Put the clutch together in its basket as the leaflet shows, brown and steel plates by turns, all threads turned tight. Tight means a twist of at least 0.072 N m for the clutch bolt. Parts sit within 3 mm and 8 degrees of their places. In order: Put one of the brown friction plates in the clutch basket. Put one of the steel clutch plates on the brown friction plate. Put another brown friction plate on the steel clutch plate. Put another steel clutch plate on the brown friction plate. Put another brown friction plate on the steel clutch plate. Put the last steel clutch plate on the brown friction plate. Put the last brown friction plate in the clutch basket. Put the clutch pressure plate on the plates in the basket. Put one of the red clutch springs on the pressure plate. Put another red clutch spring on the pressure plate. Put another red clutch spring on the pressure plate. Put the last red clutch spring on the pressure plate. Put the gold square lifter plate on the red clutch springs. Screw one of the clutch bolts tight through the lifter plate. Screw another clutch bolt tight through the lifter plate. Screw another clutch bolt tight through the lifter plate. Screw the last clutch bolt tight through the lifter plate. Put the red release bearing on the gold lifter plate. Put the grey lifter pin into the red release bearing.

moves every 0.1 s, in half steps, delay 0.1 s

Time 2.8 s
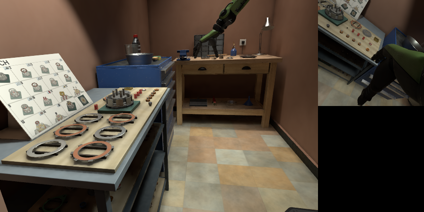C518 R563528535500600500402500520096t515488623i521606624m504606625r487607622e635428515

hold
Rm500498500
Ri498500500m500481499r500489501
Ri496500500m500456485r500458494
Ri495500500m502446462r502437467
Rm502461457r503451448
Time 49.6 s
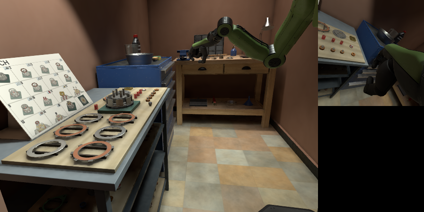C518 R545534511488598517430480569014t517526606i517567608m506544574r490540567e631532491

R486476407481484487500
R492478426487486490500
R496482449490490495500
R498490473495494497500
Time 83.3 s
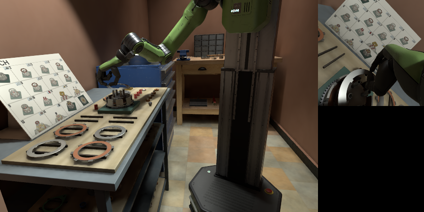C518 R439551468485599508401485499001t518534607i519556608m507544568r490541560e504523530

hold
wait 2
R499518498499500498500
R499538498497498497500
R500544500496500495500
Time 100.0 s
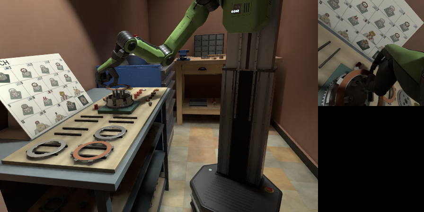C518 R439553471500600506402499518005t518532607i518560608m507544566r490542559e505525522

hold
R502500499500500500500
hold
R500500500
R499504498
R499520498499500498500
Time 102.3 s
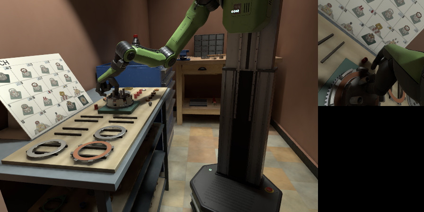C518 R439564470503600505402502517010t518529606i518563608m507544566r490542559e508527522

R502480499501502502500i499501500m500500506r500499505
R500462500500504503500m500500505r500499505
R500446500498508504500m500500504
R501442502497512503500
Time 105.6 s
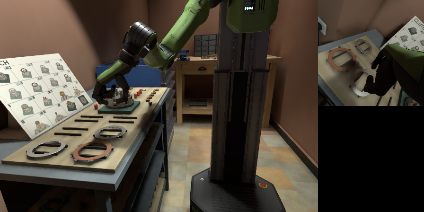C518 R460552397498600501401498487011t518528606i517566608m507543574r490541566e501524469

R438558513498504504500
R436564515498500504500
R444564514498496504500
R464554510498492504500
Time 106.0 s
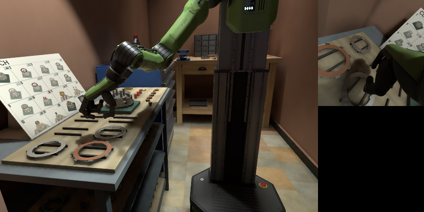C518 R447565399496600501401496489012t518528606i517566608m507543574r490541566e499523472

R484540506498490501500
R497522503498494501500
hold
hold
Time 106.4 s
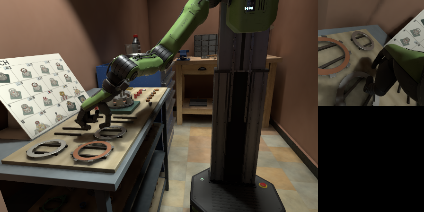C518 R443573400494600500402494484012t518528606i517566608m507543574r490541566e500524473

hold
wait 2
R498500501
hold
hold
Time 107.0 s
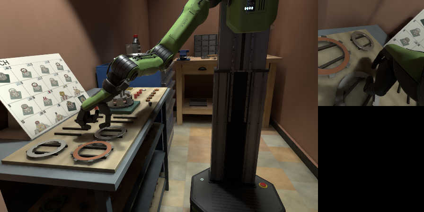C518 R443573400494600500401494484012t518528606i517566608m507543574r490541566e500524474

R501498502
hold
hold
R500512500499500498500
R500524500497502497500
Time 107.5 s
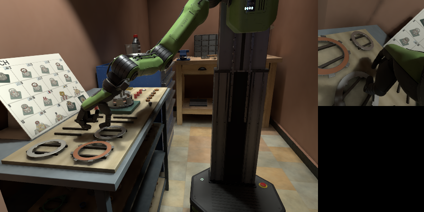C518 R443572401494600500401494484012t518528606i517566608m507543574r490541566e500524474

R501524502
R501516502497502500500
R501510502
R500504500
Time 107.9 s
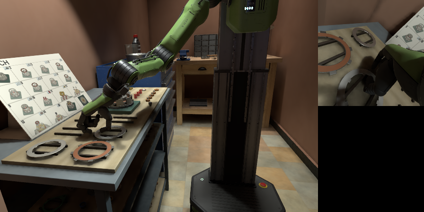C518 R443577401496600498401495485012t518528606i517566608m507543574r490541566e501525474

R500500500500500500500
hold
Rt500504500i500496500
Rt500505500i501495500
Ri501495500
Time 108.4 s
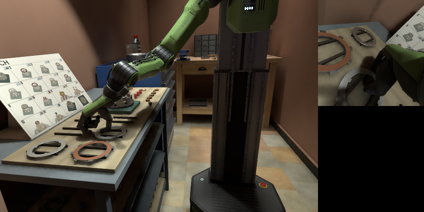C518 R443577401496600498401495485011t518528606i517565608m507543574r490541566e501525474

Ri501495500
Rt500502500i500495500
Rt500502500i500496500
Rt500503500i500500499
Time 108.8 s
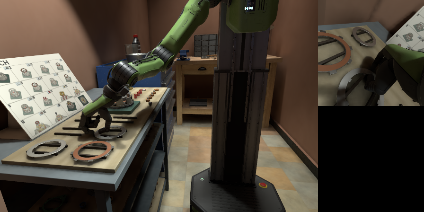C518 R443577401496600498401495485003t518533607i518559608m507543574r490541566e501525474

Rt500503500i500500499
Rt500501498i501496498
Rt500501498i501494498m500500498r500500499
Rr500500498
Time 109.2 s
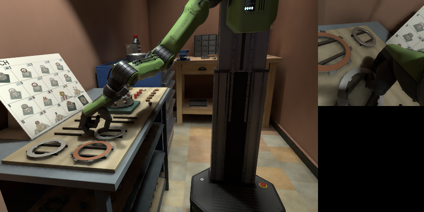C518 R443577401496600498401495485001t518535606i518558608m507543574r490541566e501525474

Rt501503499i501494498m500500497r500500497
Rt501504498i501494497
Rt500505498m500500498r500500498
R503498500t500505497i501493496
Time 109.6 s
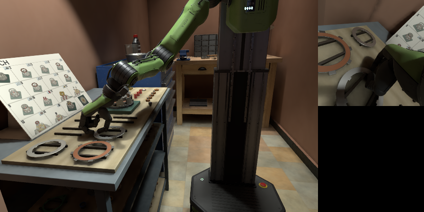C518 R443577401496600498401495485001t518535606i518558608m507543571r490541563e501525474

R503486500500504500500t500506497i501492496m500500498
R503468503501508502500i502492496r500501499
R501446504500510503500i501493497
R500434506501514502500t500504498i500497499
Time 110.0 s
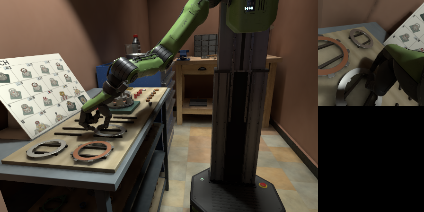C518 R443573401495600498401495489000t518534606i519556607m507543569r490541561e500524474

R500426506501518502500i500497499m500500501r500499500
R501422504501518502500r500499501
R501424504503516503500
R501430504501512502500
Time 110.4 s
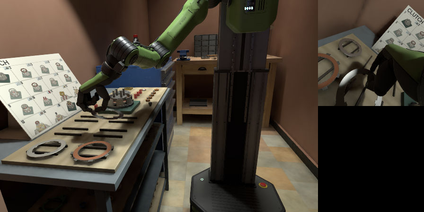C518 R443555402493600500400493503000t517534607i519556607m507543569r490541562e496520472

R501446504503510500500
R500462503503506500500
R500482503
R500494500500502500500
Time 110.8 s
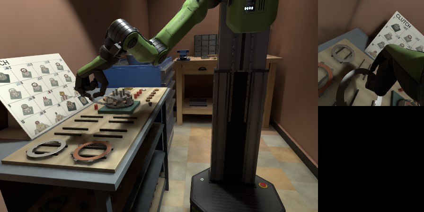C518 R443546403492600502401492508000t517534607i519556607m507543570r490541562e494517470

hold
hold
B499500500
B492500496
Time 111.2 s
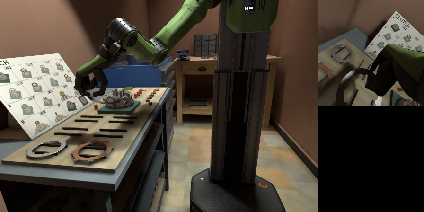C518 R443546403492600502401492508000t517534607i519556607m507543570r490541562e494517470

B479500489
B464501482
B452501475
B445501472
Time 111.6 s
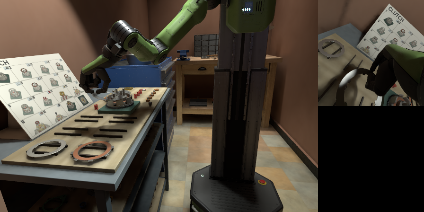C518 R442547419493600502401492512000t517534607i519556607m507543570r490541562e495517481

R503498503t501505497i500498500 B441502471
R502500499 B442502471
B448501476
B458501481
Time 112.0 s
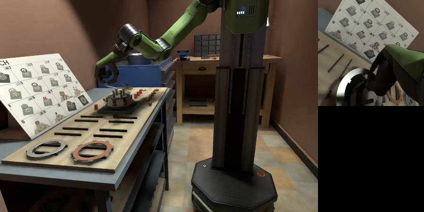C518 R443546459493600503403492521000t517534607i519556608m507543570r490541562e500517515

R500500494 B471501485
B486500493
hold
hold
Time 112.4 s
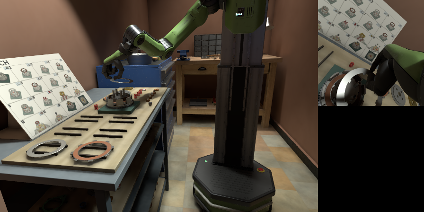C518 R444546475492600502403492524000t517534606i519556608m507543570r490541562e504517532

Rr500500499
hold
hold
hold
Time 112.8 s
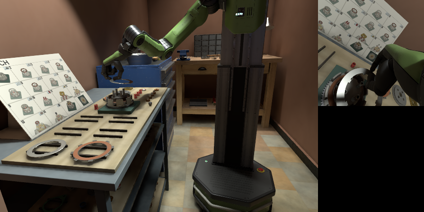C518 R444546474493600503403492524000t517534606i519556608m507543570r490541561e504517532

hold
R500500497
hold
hold
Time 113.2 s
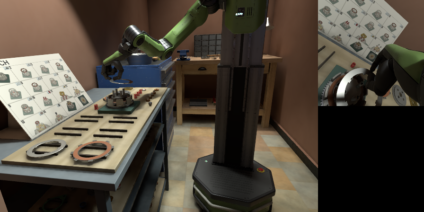C518 R444546474493600503403492524000t517534606i519556608m507543570r490541561e504517532

R493498495500496500500
R483498486503490500500
R480504483504484499500
R484516485504482499500
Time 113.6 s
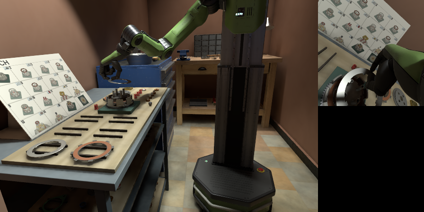C518 R442546472493600504402492519000t517534606i518556608m507543570r490541561e504517531

R491522489503484500500
R496522493503486500500
R502516496
hold
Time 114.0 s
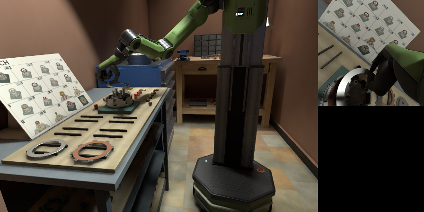C518 R440551470492600506401492508000t517534606i518556608m507543570r490541561e505517530

hold
R500498500
hold
R499512498497498500500
R498532494
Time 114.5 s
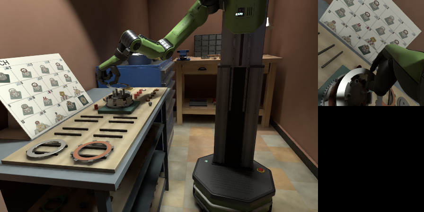C518 R440551470492600505401492508000t517534606i518556608m507543570r490541561e505518530

R499542496497500497500
R499540498497500497500
R500528500
R503512500
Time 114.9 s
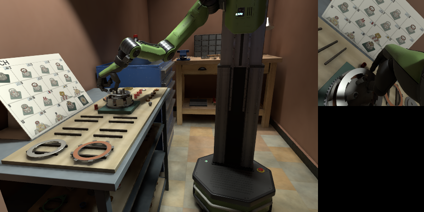C518 R439559469494600503400494507000t517534606i518556608m507543570r490541561e507519529

hold
hold
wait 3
R499498498
hold
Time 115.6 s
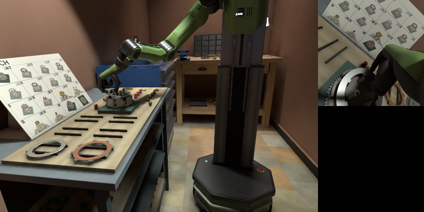C518 R440560469494600503400494507000t517534606i518556608m507543570r490541561e507520530

hold
R502510499499500498500
R502518499
R503518500
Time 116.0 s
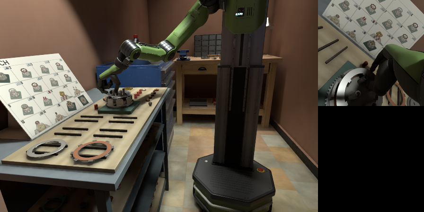C518 R439561469494600502400494507000t517534606i518556608m507543570r490541561e507520529

R501512502
R502506499
hold
R502500499500500500500
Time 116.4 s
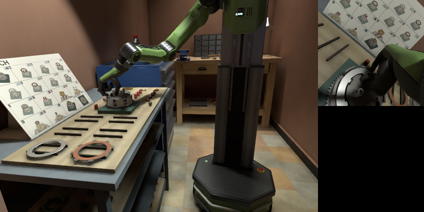C518 R440564469495600502400495507000t517534606i518556608m507543570r490541561e508521529

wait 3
Rt500503499i500499500
Rt500500501i500499500
Rt500498500i500502500
Rt500497500i499503500
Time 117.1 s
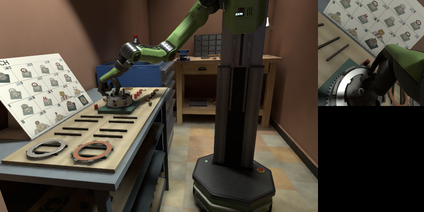C518 R440564469495600502400495507001t517534607i519556608m507543570r490541561e508521529

Rt500495501i499505500
Rt500497500
Ri500503500
R500500500t500499499i500501500
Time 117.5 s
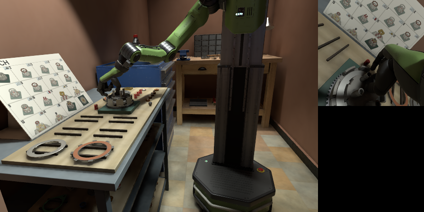C518 R440564469495600502400495507008t517530607i518562608m507543570r490541561e508521529

hold
Rt500501500
R500490500t500501500
R500474500501502502500
R500456500501504502500i500501500m500500502r500500502
R500444500500510500500m500500503r500500503
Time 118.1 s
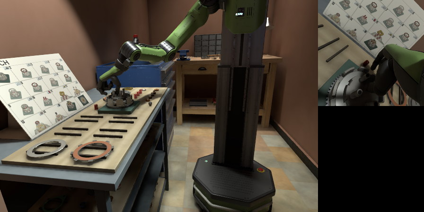C518 R440561469494600503400494507007t517531606i518562608m507543570r490541561e507520529

R500446500499514498500m499500503r500500504
R502462499499512498500m499500502
R501480502499508498500m500500502
hold
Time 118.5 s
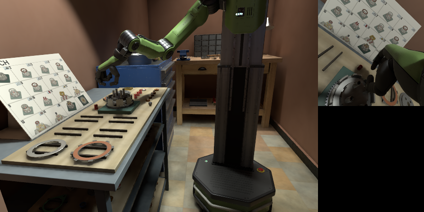C518 R440551469495600503401495515008t517531606i518563608m506543573r490541565e505517527

R500498500
hold
hold
R524500488500490500500t500496500i499505500
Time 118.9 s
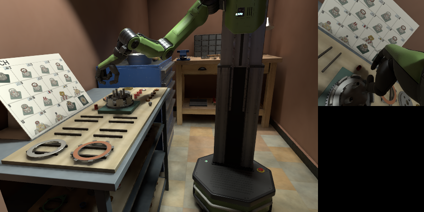C518 R440550469495600502402495517008t517531606i518563608m507543574r490541565e505517527

R550500476500480500500
R569500467500472500500
R580500464498466501500
R583500461498464501500
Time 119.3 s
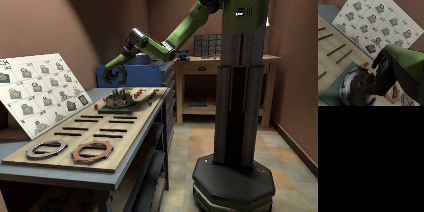C518 R451550464494600501400494501014t517527606i517568608m507543574r490541565e508520529

R580502461500464500500
R577502461500464500500
R576502459500464500500
R577500458500464500500
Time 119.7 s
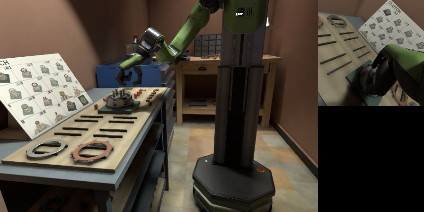C518 R470550455493600499405493470014t517527606i517568608m507543574r490541565e517528530

R579500460500464500500
R580502461499464498500
R580502461497464500500
R581502460497464500500
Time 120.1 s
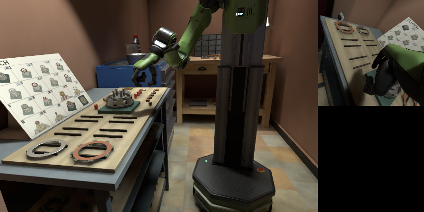C518 R484550447494600497414493449014t517527606i517568608m507543574r490541565e523532528

R578502462500466500500
R564500467500472500500
R547500476500480500500
R525500486500490500500
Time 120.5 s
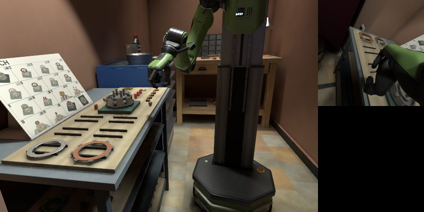C518 R499550440494600495429493430014t517527606i517568608m507543574r490541565e534537524

hold
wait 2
R502500499500500500500
hold
B500500494
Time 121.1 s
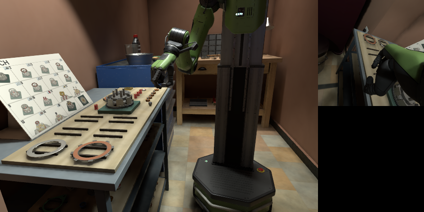C518 R501550439495600495431493428014t517527606i517568608m507543574r490541565e536538523

B500500482
B500500468
R498500504 B500500456
B500500446
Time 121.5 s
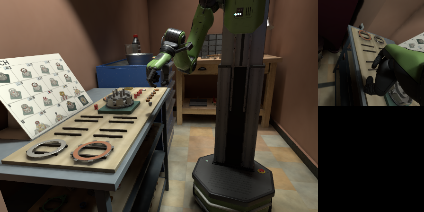C518 R495550446494600495426493433014t517527606i517568608m507543574r490541565e535538526

B500500437
B500500430
B500500426
R500500503 B500500424
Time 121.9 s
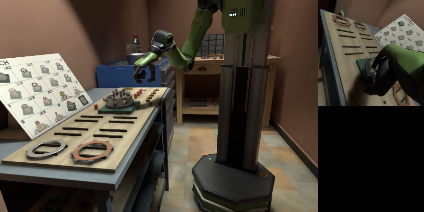C518 R479550471494600497415493449014t517527606i517568608m507543574r490541565e534538541

B500500424
B500500427
B500500432
B500500438
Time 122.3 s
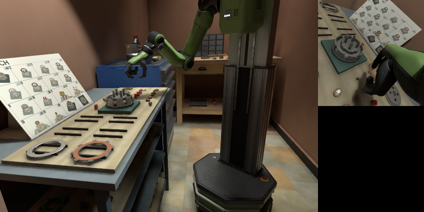C518 R467550503493600498405493469014t517527606i517568608m507543574r490541565e537538559

B499500446
R499500498 B499500457
B500500469
R500498497 B500500481
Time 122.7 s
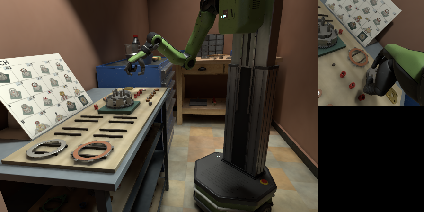C518 R464550526493600499402493484014t517527606i517568608m507543574r490541565e542538571

R500500497 B501500495
R500500497 B506500510
B515500525
B524501540
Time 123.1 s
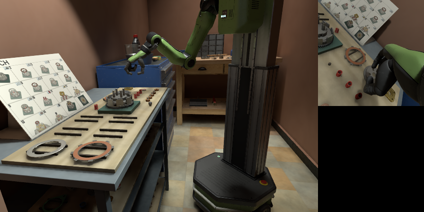C518 R463550526493600499402492484014t517527606i517568608m507543574r490541565e542538572

R495504494 B533501553
B539502563
R499500496 B543503570
R500500497500500500500 B546503574
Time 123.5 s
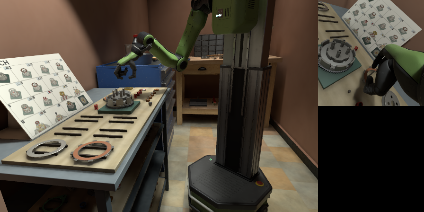C518 R453550486493600497406493465014t517527606i517568608m507543574r490541565e522538546

B546503573
R502500499 B544503571
B541503566
B536502556
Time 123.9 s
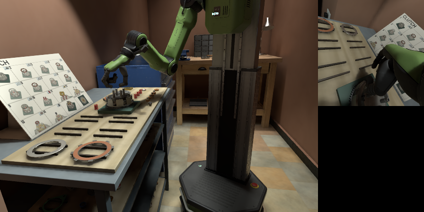C518 R452550447494600496415493448014t517527606i517568608m507543574r490541565e510538523

B529502544
B520501532
R501498504 B511501517
R501498507
